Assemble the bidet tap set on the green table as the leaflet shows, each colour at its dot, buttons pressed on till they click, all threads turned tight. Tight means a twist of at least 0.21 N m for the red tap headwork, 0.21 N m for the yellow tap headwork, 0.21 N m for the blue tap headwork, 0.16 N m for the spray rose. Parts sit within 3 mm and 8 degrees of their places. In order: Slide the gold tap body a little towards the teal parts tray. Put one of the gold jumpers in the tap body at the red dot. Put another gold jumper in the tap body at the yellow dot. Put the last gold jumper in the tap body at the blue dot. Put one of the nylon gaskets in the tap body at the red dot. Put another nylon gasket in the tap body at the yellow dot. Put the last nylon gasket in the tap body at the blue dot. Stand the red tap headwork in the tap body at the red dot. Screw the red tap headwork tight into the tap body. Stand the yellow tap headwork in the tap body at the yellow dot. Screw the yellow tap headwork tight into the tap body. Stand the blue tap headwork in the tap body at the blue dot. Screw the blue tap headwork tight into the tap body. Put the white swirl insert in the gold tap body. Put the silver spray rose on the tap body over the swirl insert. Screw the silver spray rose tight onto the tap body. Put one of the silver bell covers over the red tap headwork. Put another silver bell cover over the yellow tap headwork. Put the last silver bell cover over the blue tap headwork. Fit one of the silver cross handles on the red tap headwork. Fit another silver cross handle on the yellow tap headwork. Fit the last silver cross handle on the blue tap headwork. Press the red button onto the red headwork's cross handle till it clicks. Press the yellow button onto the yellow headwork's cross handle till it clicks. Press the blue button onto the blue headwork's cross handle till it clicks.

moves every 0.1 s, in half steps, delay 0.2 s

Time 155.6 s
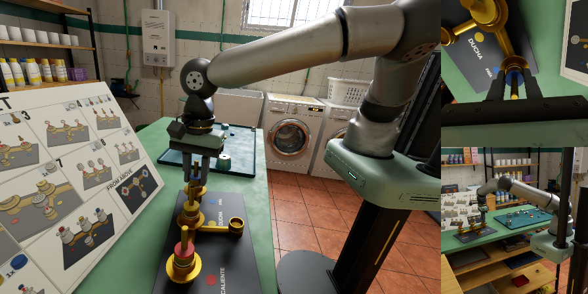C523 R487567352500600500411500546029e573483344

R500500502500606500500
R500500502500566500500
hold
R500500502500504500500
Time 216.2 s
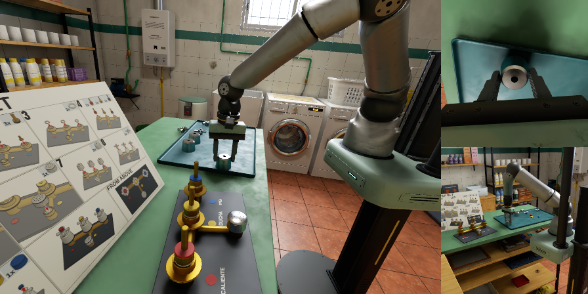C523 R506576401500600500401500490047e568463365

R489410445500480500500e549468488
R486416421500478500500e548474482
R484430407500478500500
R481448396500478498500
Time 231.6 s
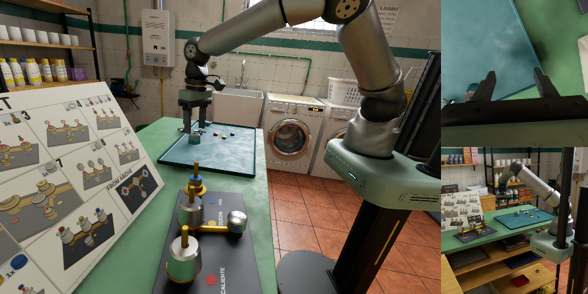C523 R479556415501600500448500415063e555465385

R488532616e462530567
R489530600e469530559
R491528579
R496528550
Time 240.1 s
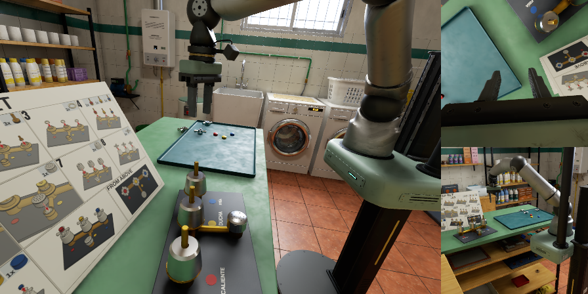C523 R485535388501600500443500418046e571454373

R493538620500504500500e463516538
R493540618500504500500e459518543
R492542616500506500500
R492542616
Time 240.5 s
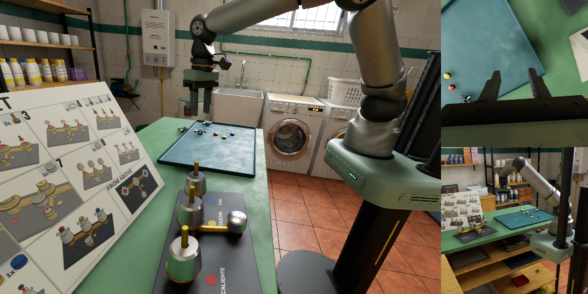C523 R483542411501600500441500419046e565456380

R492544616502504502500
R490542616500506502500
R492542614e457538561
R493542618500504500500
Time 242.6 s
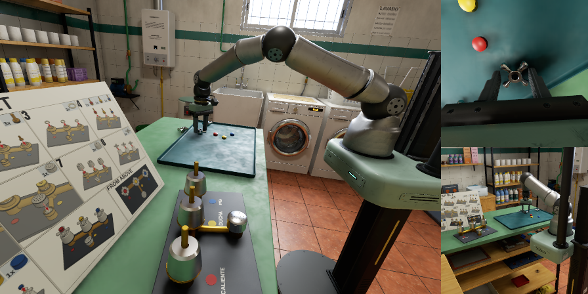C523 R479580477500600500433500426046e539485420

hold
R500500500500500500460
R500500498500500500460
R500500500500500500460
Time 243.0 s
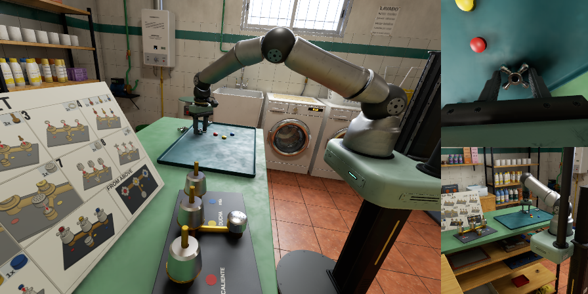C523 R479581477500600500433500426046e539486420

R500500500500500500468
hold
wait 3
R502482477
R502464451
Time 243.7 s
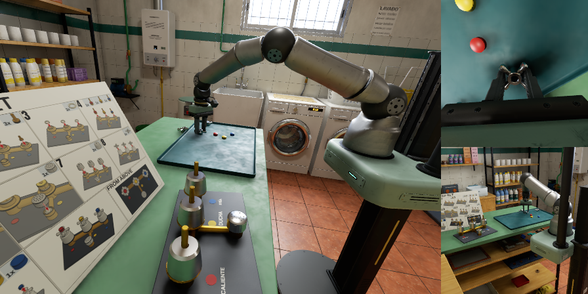C523 R479581477500600500433500426031e539486420

R504460418
R505466393
R507468380e528458413
R509468378e532464414
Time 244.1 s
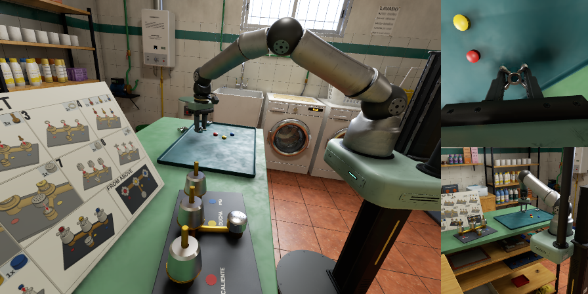C523 R479574464500600500433500426031e543477408

R507468378e536466422
R507468378e539468427
R506470376500502500500e539472429
R506470376e540476433
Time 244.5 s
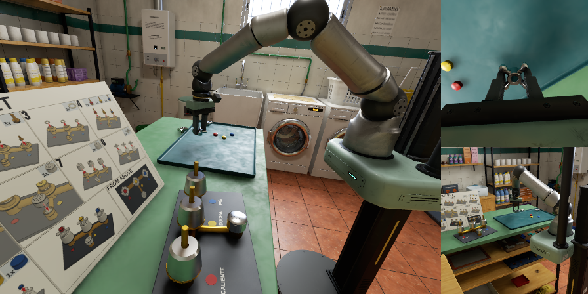C523 R481567437500600500433500426031e551469390

R506470376e541480439
R507470378e540486443
R507470378e540488445
R506468376e539492448
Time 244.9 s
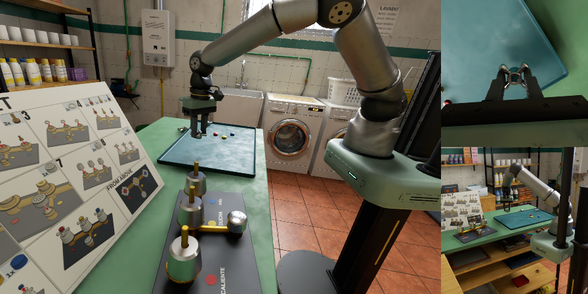C523 R483561409500600500432500427031e560464376

R507470378
R507470378
R507470378
R506470376e526510458
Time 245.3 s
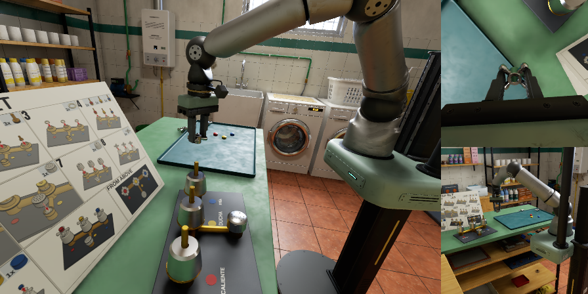C523 R484554382500600500432500427031e568463365

R506470376e522516459
R507470378e519516464
R507470378e514520467
R506472376
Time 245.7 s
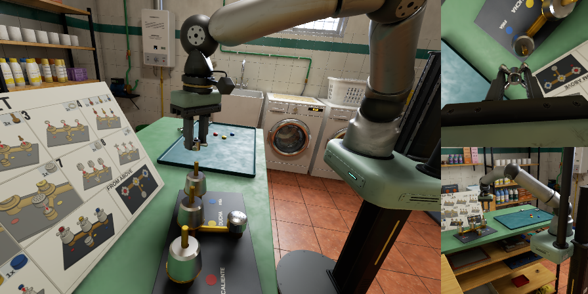C523 R486547355500600500432500427031e574466356

R506472376
R507474378
R506486376
R507504380
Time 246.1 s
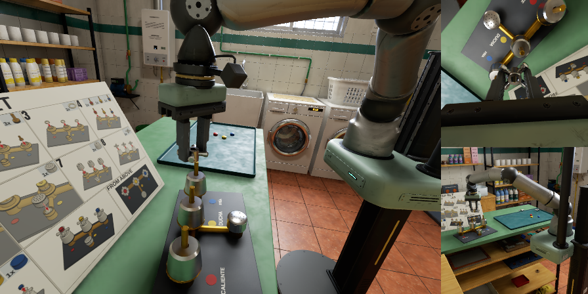C523 R487541331500600501432500427030e574470351

R505530409
R503548440498502500500
R500548469
R500538488
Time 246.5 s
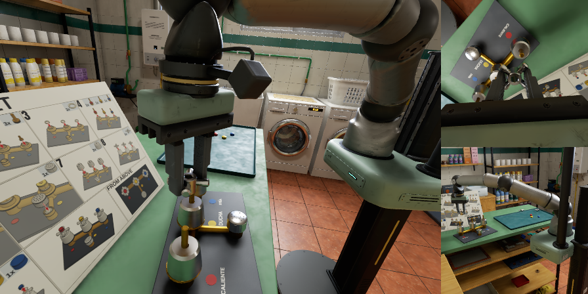C523 R489544305500600501432501427030e569486346

R500520498
hold
hold
hold
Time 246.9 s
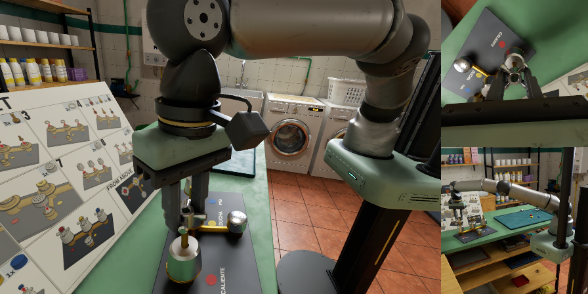C523 R489551302500600500431500427030e568488346

R500504502
R500510502
R500512502
R500512500e503508493
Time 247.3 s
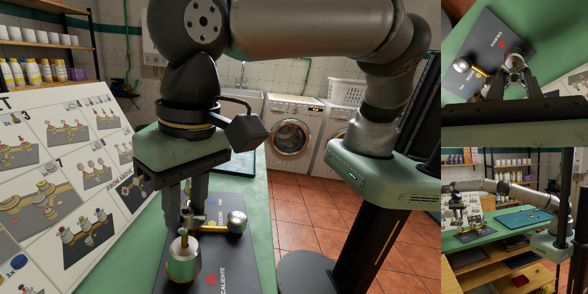C523 R489551302500600500431500427030e568488345

R500512500
R502516500
R500522500
R500526500
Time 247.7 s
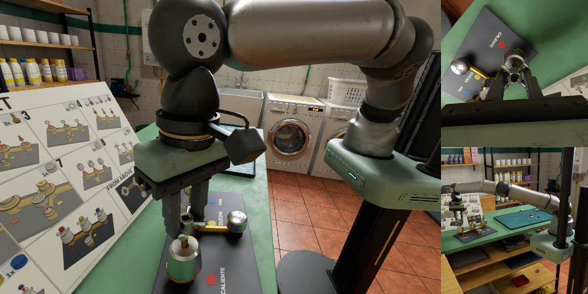C523 R489555302500600500431500427030e569489344

R500524500
R500520500
R500512500
R500506500
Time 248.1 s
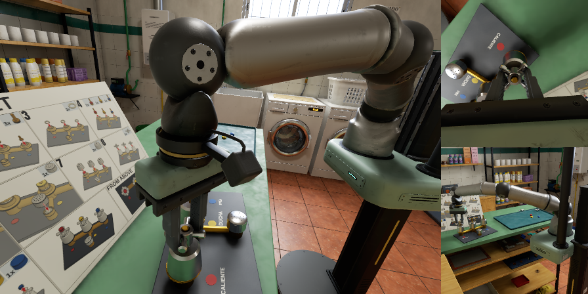C523 R489560302500600500431500427030e569491343

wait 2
R500500500
hold
R500500500500500500513
hold
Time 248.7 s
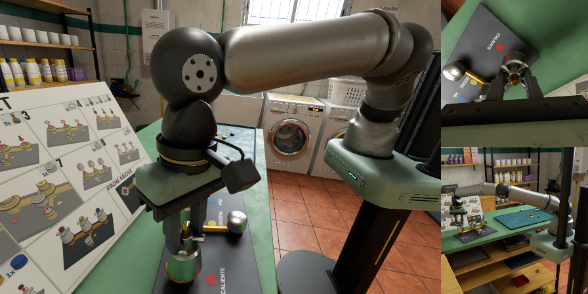C523 R489561302500600500431500427030e569491343

hold
hold
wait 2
R500468502500502500529
R498436511500506500500
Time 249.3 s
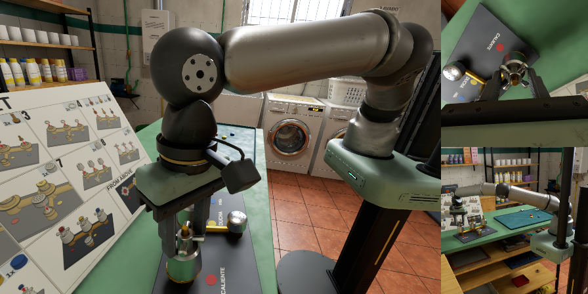C523 R489561302500600500431500427043e569491343

R492422542500512500500
R487428578500516500500
R482456607500518500500e514442522
R480486624500518500500e508454521
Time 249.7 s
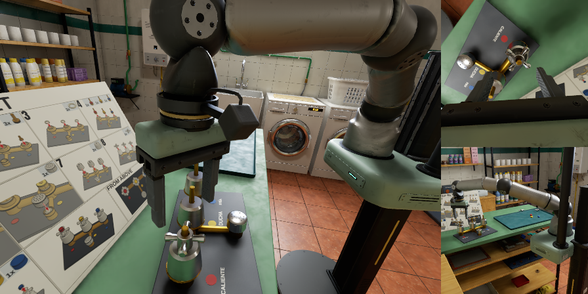C523 R487546311500600500426500433072e571481347

R478508627502518498500
R478514629502518500500
R479518631500518500500
R479520631500520500500
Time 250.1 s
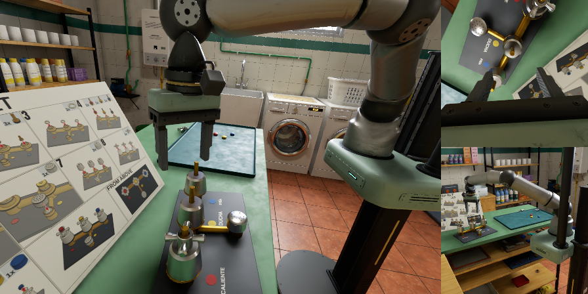C523 R483545336500600500418500443072e571474351

R477520629502520500500e476496531
R478520627502520500500e472502532
R478518627500522500500e467502539
R478518629500522500500e462504544
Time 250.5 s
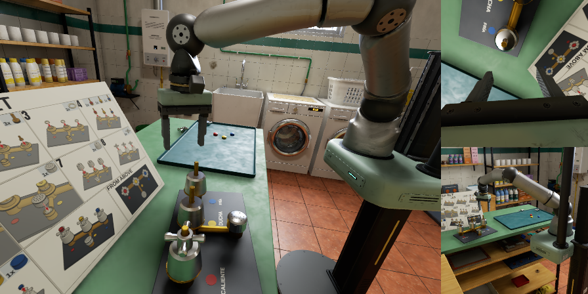C523 R478549364500600500410500455072e567470359

R478520629502522500500e460510547
R478520629500522500500e459514551
R478518629500520500500
R478518629500520500500
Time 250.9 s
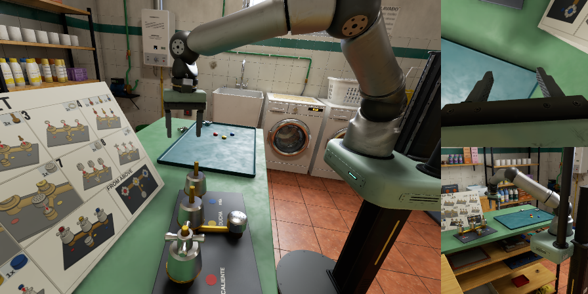C523 R473554393501600500404500471072e559471369

R478520627500522502500
R478518629500522502500
R478518629502520500500e455540574
R477520629500520500500e459546580
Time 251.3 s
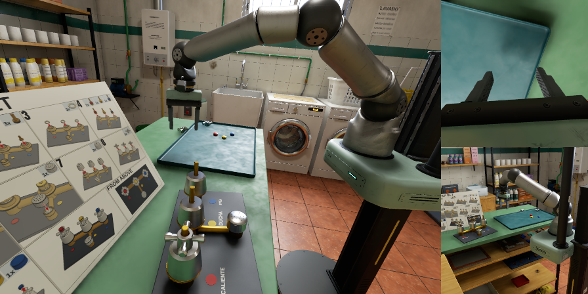C523 R468558425500600500401500489072e547477387

R476520627500520500500
R478518629500520500500
R478520629500520502500
R480520624500518502500
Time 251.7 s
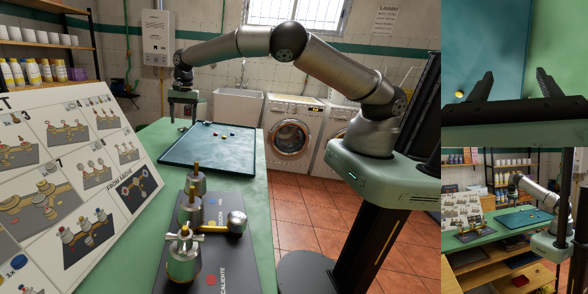C523 R463563454501600500400501505072e538488407

R482520607500518500500
R484522587500518502500
R489524557500516502500
R494524532500516502500
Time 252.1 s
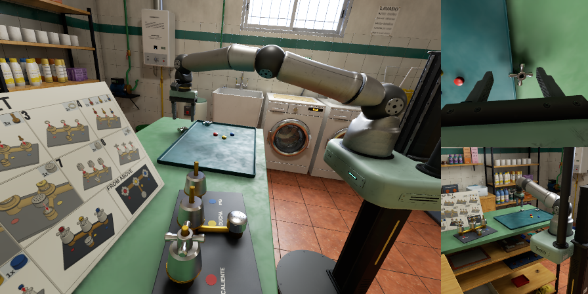C523 R459566475501600500402501517072e536498426

R496516513
R498504502
R500500500500500500500
R500500500
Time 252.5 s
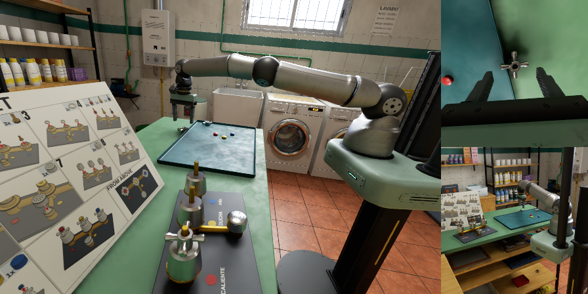C523 R458570482500600500403500526072e536506437

hold
R500504500
R498532500500506500500
R498558498500510500500
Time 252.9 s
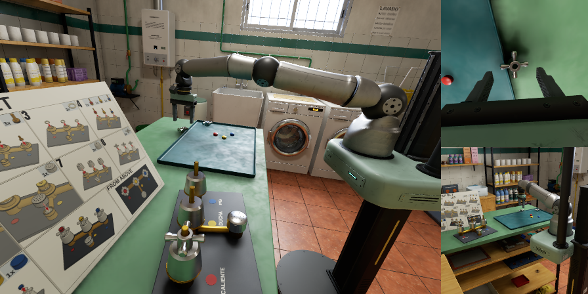C523 R458571482500600500403500526072e536506437

R500552500
R500528500
R500514500
R500508500
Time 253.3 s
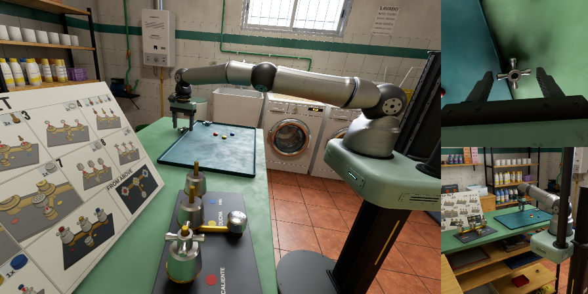C523 R458581482500600500405500530072e536511437

hold
R500500500
R498500500500500500460
R500500500500500500460
R500500500500500500460
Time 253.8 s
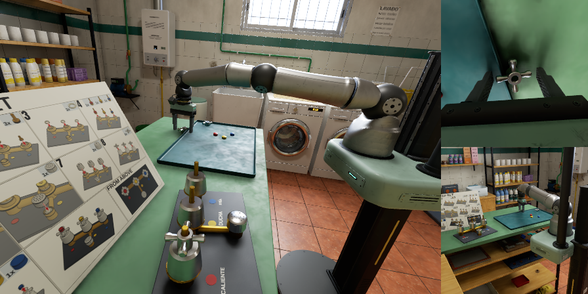C523 R458582481500600500405500530072e536512437

R500500500500500500490
R500500500500500500490
R500500500500500500490
hold
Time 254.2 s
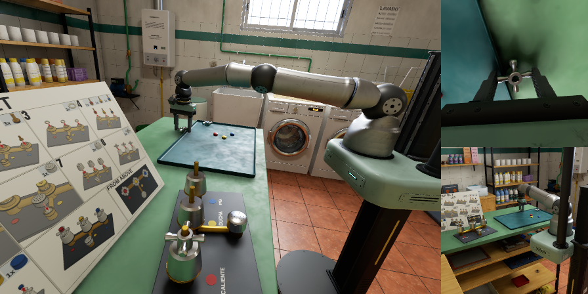C523 R458582482500600500405500530056e536512437

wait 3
R500472500500498500500
R502442491500492500500
R509432453500480500500e494436430
R516440413500470500500
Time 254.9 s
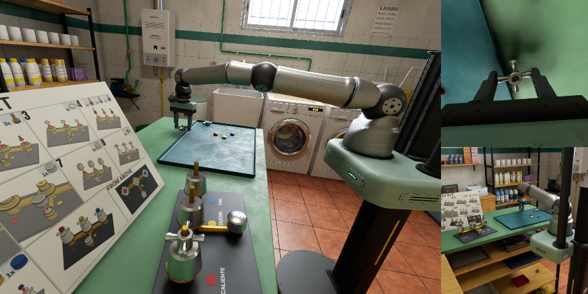C523 R458577481500600500404500529056e536510437

R519454390502468500500
R524470383502466498500
R525480379500464498500
R525480377500464498500
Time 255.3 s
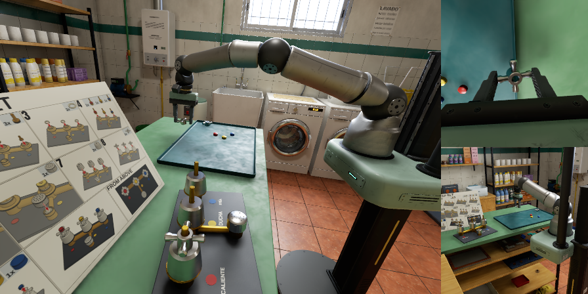C523 R461566462499600500400499508056e536494417

R525478379500462498500e533454410
R521478380500462500500
R523478379500462500500
R523478379500460498500
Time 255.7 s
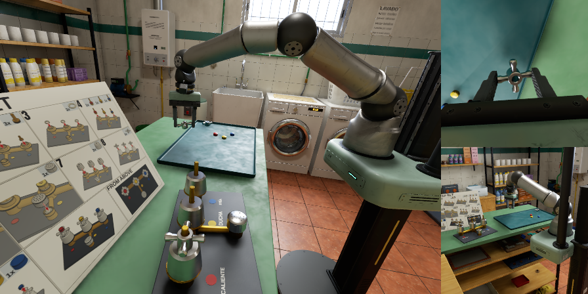C523 R467561432500600500403500476056e545479391

R523480379500460498500e543470437
R523480379500460500500e543474439
R523480379500458500500
R523478379500458500500
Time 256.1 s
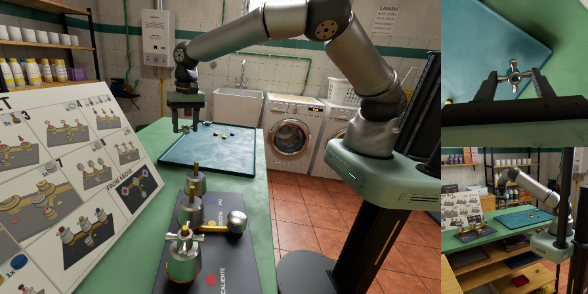C523 R472557409500600500413500450056e552473380

R523480379500458498500
R523480379500458498500
R523480379500460500500e537490458
R525478379500460500500e535494459
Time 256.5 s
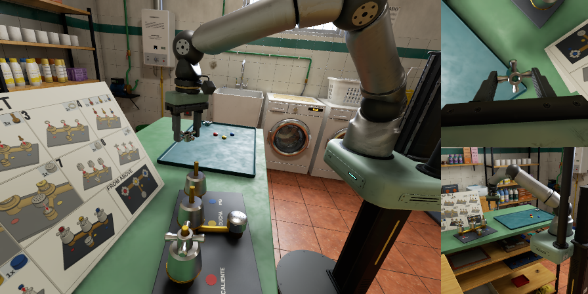C523 R478552379500600500437500423056e563466368

R523480379500462500500e530498466
R521480382498464500500e524504469
R523480381498464500500e522506469
R524484383500464500500e517512470
